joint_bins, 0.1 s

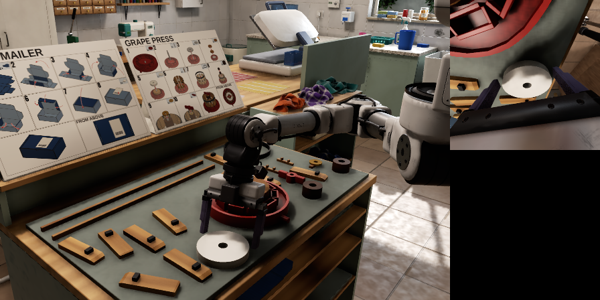R joints 53 82 -91 133 -89 79 -26, 567 145 920, -7 28 -96, -97 -26 -1, 110. Torso joints 676. Base. Camera 94 712 1412, 61 -70 -37, -75 -66 2

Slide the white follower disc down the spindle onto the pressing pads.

126 128 127 128 127 128 130 255 128 128 128 128
